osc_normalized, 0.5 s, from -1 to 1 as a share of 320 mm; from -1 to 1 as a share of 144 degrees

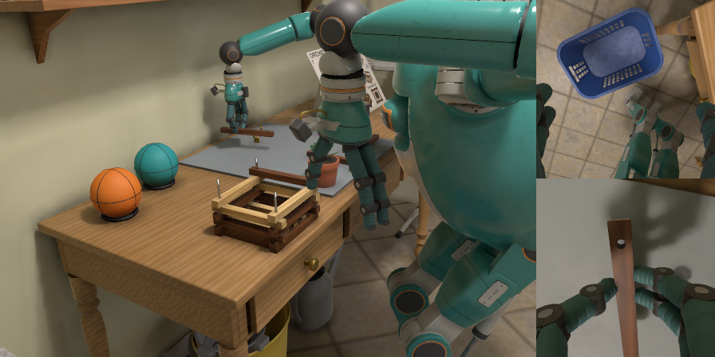R 580 -413 80, 0 -2 -100, -30 -95 2, 12, tips 0 -15 145, 12 13 147, -12 14 147. L 310 423 219, 0 0 -100, 56 -83 0, 126, tips 0 75 145, 12 -74 147, -12 -74 147. Base. Camera 359 1049 514, 8 -92 -39, -100 -7 -5

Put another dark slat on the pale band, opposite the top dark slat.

[-0.068, 0.365, 0.095, 0.005, 0.004, 0.225, 1.00, 0.000, 0.000, 0.000, 0.000, 0.000, 0.000, 0.000, 0.000, 0.000, 0.000, 0.000, 0.000, 0.000, 0.000, 0.000, -1.00, 0.000, 0.000, 0.000, 0.000, 0.000, 0.000, 0.000, 0.000, 0.000, 0.000, 0.000, 0.000]
